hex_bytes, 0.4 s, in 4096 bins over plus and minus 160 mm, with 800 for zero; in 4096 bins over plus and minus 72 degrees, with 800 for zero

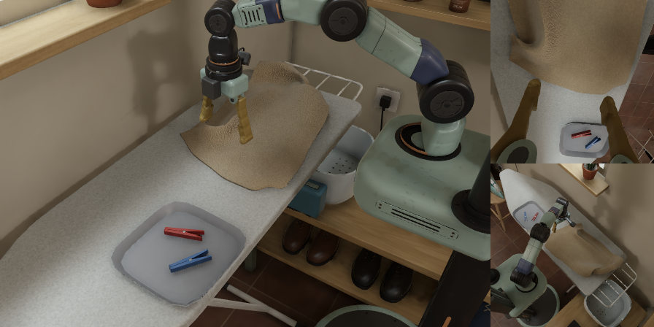R -40 510 740, 0 100 0, 74 0 -67, 100. Camera 1492, 0 64 77, 100 0 0

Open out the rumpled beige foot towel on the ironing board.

7E97AD950801805834000
